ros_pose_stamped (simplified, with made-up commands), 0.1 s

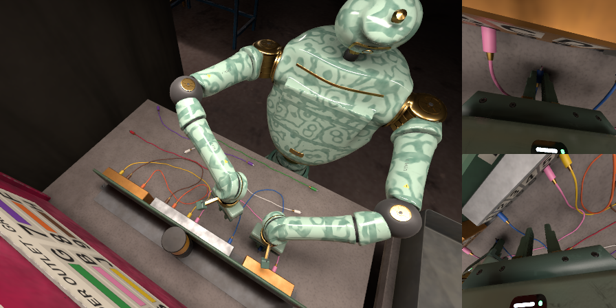R 503 -130 108, 9 -3 -100, -43 -90 -1, 24. L 520 39 15, 13 -1 -99, -3 -100 1, 12. Base. Camera 686 -28 842, -47 -24 -85, -50 86 4
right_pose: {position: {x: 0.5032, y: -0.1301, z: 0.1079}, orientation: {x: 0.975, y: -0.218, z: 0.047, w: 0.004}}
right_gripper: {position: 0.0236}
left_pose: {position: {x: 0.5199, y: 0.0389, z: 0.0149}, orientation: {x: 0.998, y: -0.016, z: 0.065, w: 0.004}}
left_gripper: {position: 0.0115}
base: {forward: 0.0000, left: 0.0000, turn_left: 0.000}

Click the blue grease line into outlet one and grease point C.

right_pose: {position: {x: 0.5031, y: -0.1300, z: 0.1080}, orientation: {x: 0.975, y: -0.218, z: 0.047, w: 0.004}}
left_pose: {position: {x: 0.5224, y: 0.0425, z: 0.0291}, orientation: {x: 0.997, y: -0.014, z: 0.076, w: 0.004}}
left_gripper: {position: 0.0000}
base: {forward: 0.0001, left: 0.0000, turn_left: 0.000}
